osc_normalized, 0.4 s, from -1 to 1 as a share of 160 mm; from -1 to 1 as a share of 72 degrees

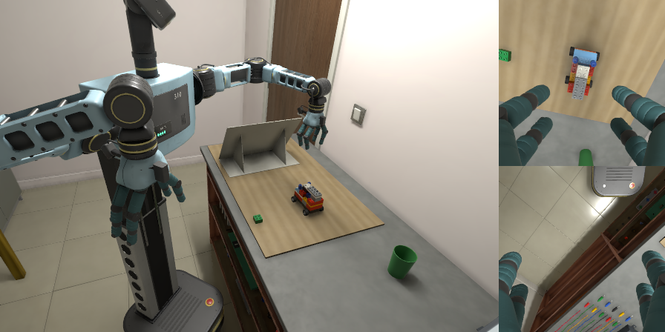R 349 -321 1335, 0 0 -100, 0 100 0, 112, tips 19 -66 131, 19 66 131, -19 66 131, -19 -66 131. L 464 426 1188, 3 -1 -100, 47 88 1, 59, tips 19 36 131, 19 -39 131, -19 -39 131, -19 38 131. Base. Camera 690 -602 1702, -37 76 -53, 89 46 4

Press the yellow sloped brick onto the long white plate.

[-0.002, 0.004, 0.001, 0.000, 0.000, 0.000, -1.00, 0.000, 0.000, 0.000, 0.000, 0.000, 0.000, 0.000, 0.000, 0.000, 0.000, 0.000, 0.000, -0.573, 0.353, -0.002, -0.001, -0.012, 0.077, 0.23, 0.000, -0.024, 0.000, 0.000, 0.038, -0.004, 0.000, 0.039, -0.004, 0.000, -0.038, -0.004, 0.000, 0.000, 0.000]
